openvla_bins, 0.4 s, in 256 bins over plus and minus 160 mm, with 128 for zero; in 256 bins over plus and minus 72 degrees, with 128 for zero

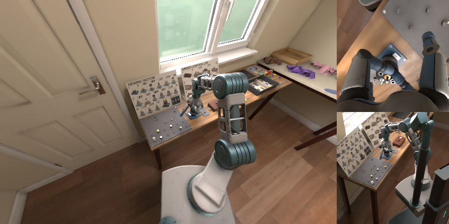R 193 -11 911, 0 64 77, -45 -68 57, 0, tips 0 -9 126, 102 0 154, 0 10 125, -104 0 153. Base. Head -1 50. Camera 1496, 0 -64 -77

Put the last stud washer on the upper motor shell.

128 128 128 128 128 128 23 128 124 128 141 128 118 128 131 129 116 128 119 128 128 128 128 128
